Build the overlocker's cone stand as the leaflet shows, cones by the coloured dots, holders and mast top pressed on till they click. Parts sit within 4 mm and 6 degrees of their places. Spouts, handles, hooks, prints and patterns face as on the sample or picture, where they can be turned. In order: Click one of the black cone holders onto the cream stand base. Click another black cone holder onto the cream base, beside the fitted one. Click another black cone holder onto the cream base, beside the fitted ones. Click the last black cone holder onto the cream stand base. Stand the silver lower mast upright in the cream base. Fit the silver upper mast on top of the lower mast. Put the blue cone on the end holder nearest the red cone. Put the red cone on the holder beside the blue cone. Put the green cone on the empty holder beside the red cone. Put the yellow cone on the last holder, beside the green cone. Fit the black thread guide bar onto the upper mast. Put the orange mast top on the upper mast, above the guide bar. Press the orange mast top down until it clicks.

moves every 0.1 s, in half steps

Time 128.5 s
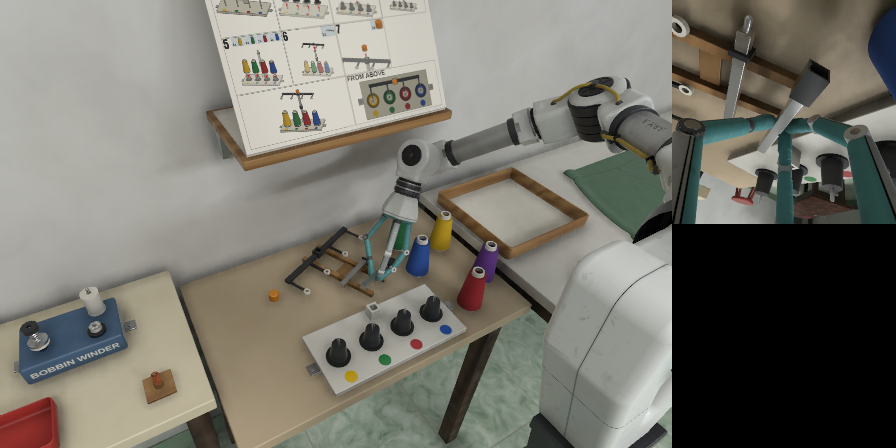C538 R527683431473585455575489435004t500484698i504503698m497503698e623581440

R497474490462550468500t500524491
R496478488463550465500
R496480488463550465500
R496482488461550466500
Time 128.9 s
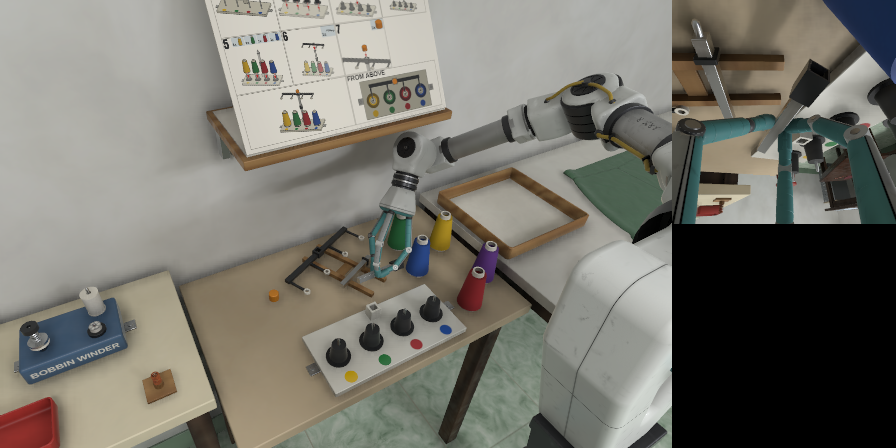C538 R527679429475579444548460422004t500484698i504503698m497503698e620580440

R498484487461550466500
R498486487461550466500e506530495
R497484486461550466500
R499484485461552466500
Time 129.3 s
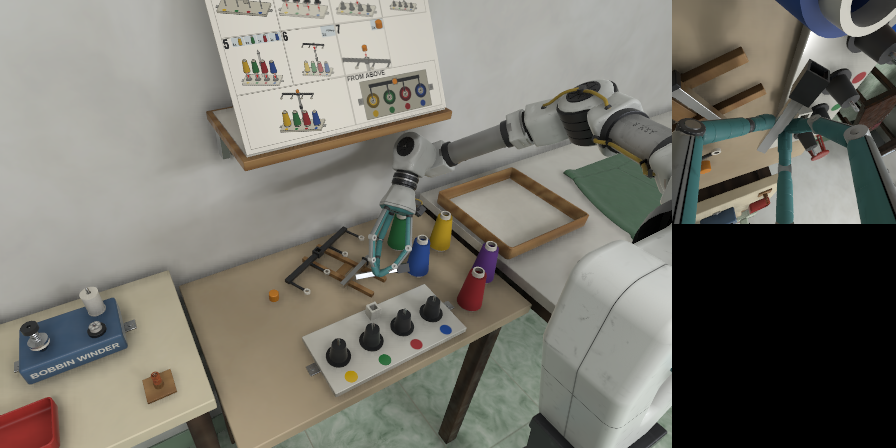C538 R526676426472570434513435425004t500484698i504503698m497503698e619584440

R498484483463550465500
R498482483463550465500
R497482481463550465500
R499484480461552466500
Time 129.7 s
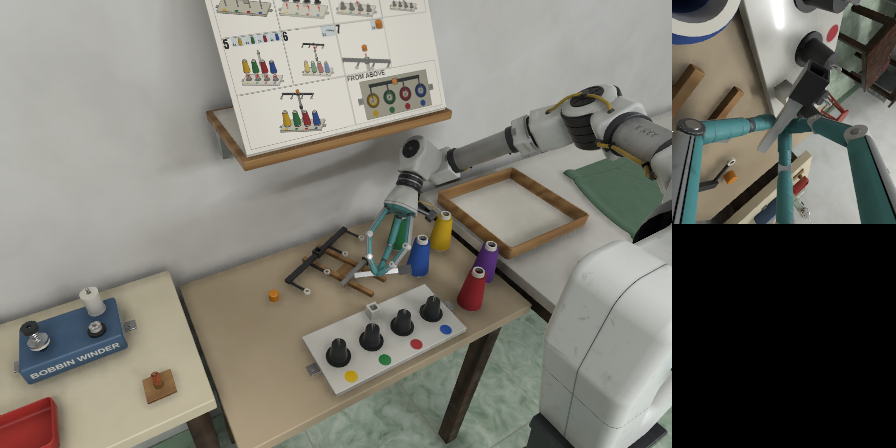C538 R525673424465561429477421443004t500484698i504503698m497503698e622585440

R499484480461552466500
R498484479461550466500e539516494
R498484479462550468500e544516494
R498486479462550468500e547510492
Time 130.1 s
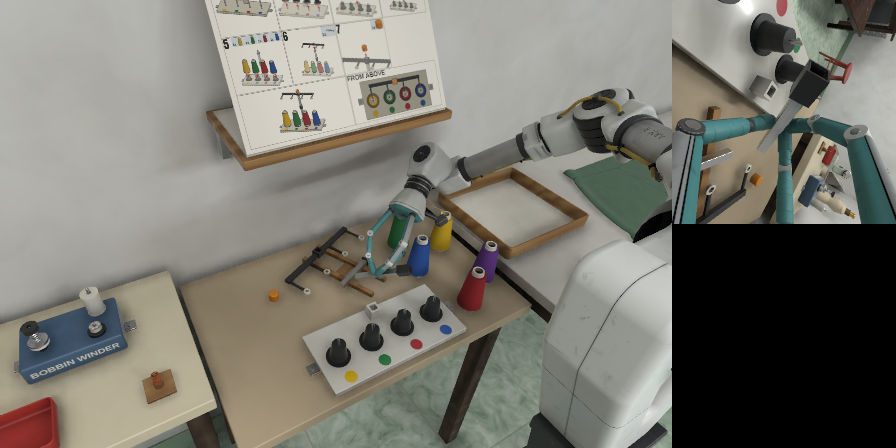C538 R525670421456554428450419470004t500484698i504503698m497503698e629587439

R501488479463550465500e546502493
R500488478461550466500e544498494
R498488479461552466500e546494493
R500490478461552466500e546492493
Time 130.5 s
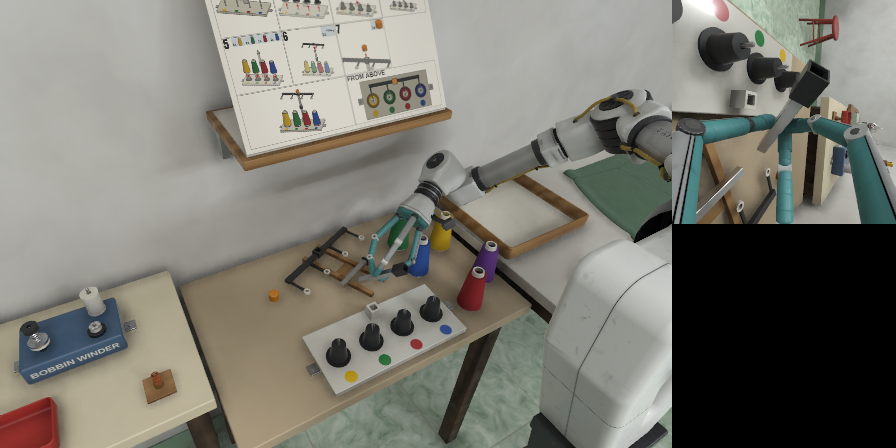C538 R524668417444547432428431511004t500484698i504503698m497503698e637586438

R498488479461550466500e547494490
R500492478461550466500e554504487
R498490479462550468500e551504486
R498492479462550468500e549496487
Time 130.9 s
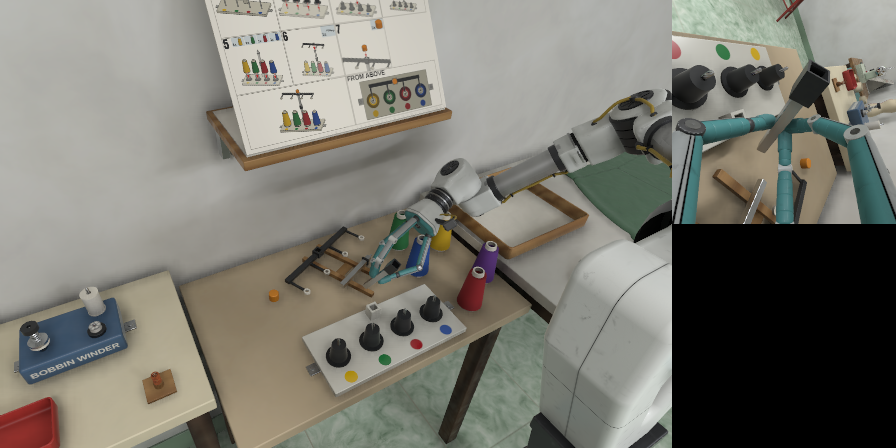C538 R523666414434545440425453547004t500484698i504503698m497503698e645586437

R499492480461550466500e539490489
R499496480461550466500e536484491
R497500481462550468500e530486492
R497504481464548468500e523488493
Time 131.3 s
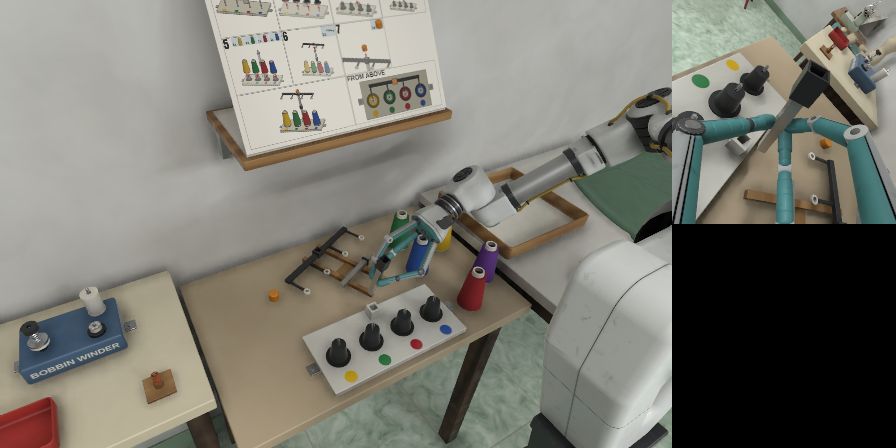C538 R523666412427547451437482576004t500484698i504503698m497503698e651583435

R498510483472536476500
R499514489483522484500
R500512496492510493500
hold
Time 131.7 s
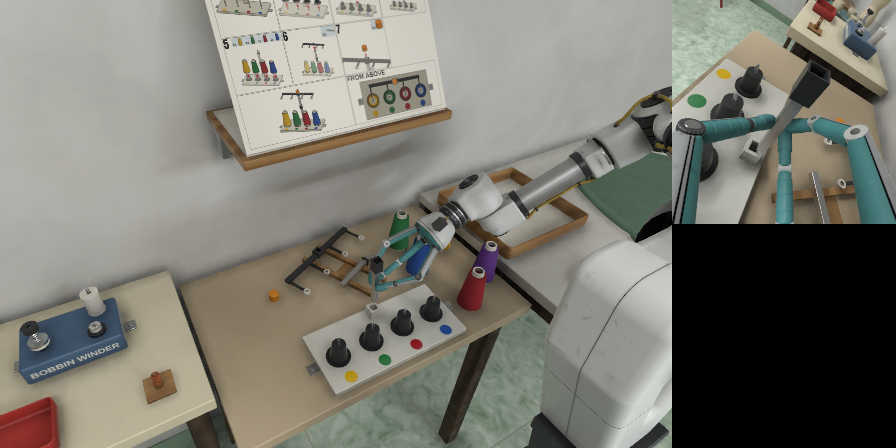C538 R522668411425550457450500587004t500484698i504503698m497503698e653583435

hold
hold
R500500496499502503500
R501504493496502504500
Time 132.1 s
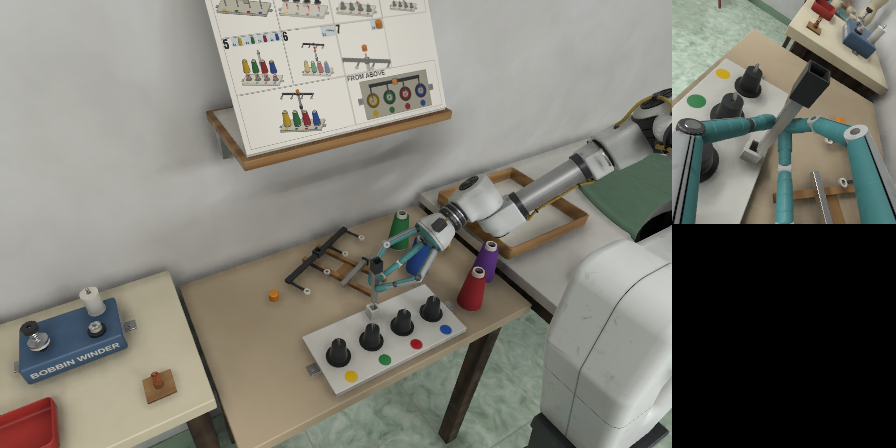C538 R522669411424549457451500587004t500484698i504503698m497503698e653583435

R502506490494504505500
R502504490494504505500
R501502493
hold
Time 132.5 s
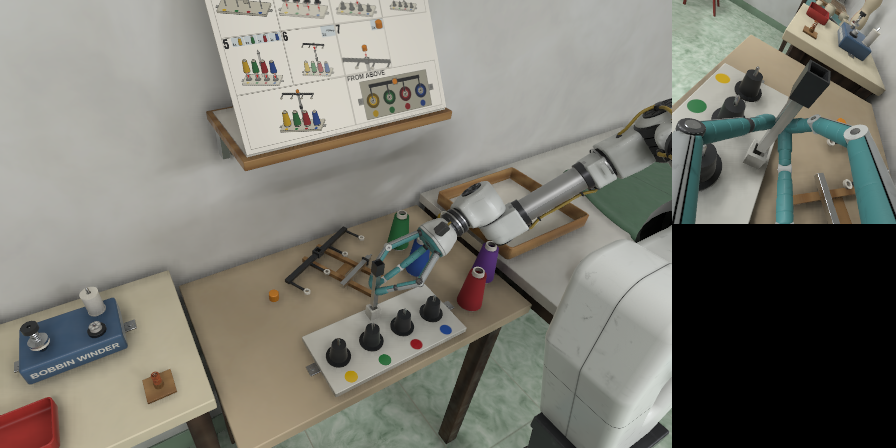C538 R523670410422546457453502588004t500484698i504503698m497503698e655587433

hold
hold
R499502498500498500500
R498508496
R498512496
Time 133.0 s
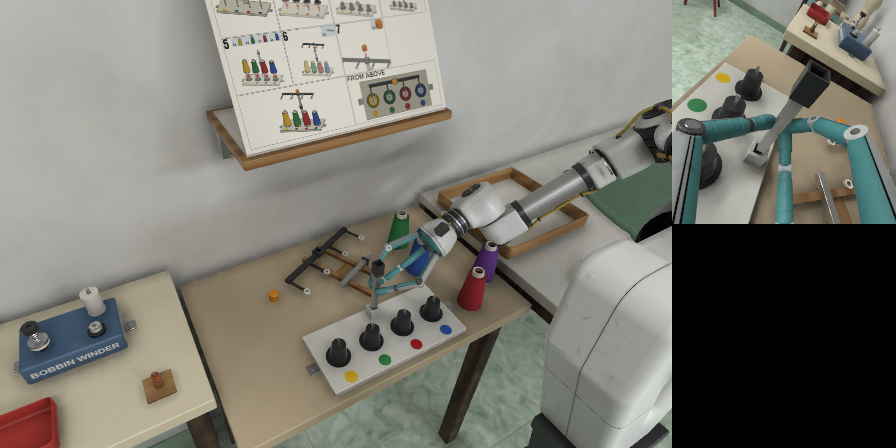C538 R523670410422546457452502588004t500484698i504503698m497503698e655588433

R498514496
R499516498
R499520498
R499524498
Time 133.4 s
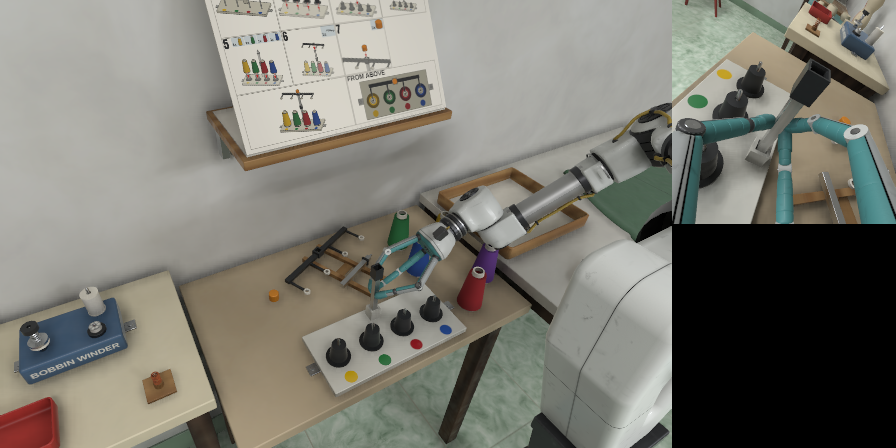C538 R522673410422545456452502588004t500484698i504503698m497503698e654590433

R499530498
R501532497
R502534499
R500528500
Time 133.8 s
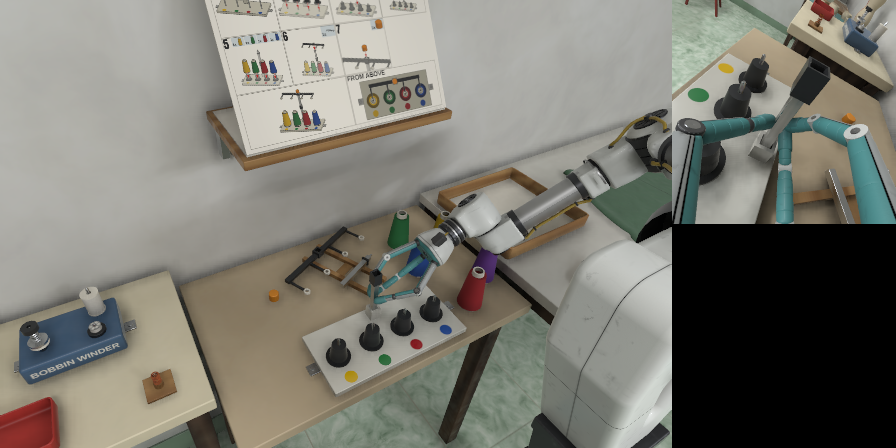C538 R522676409422545456452502587004t500484698i504503698m497503698e653593433

R500524500
R499514498
R499506498
hold
